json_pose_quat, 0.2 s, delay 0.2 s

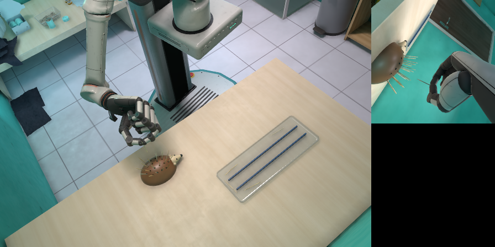R 351 -546 161, 82 -58 0, 57 81 10, 0, tips 24 58 155, 27 73 156, 9 62 98, -14 58 88, -30 56 80. Base. Camera 821 -728 954, -44 34 -83, 73 68 -11
{"arm": {"position": [0.351, -0.546, 0.161], "rotation": [0.683, 0.249, 0.664, -0.178], "gripper": 0.000, "thumb": [0.024, 0.058, 0.155], "index": [0.027, 0.073, 0.156], "middle": [0.009, 0.062, 0.098], "ring": [-0.014, 0.058, 0.088], "little": [-0.030, 0.056, 0.080]}, "base": [0.000, 0.000, 0.000]}

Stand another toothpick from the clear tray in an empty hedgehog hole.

{"arm": {"position": [0.346, -0.554, 0.120], "rotation": [0.689, 0.298, 0.628, -0.204], "thumb": [0.024, 0.062, 0.153], "index": [0.028, 0.070, 0.154], "middle": [0.009, 0.062, 0.100], "ring": [-0.014, 0.058, 0.089], "little": [-0.029, 0.056, 0.080]}}
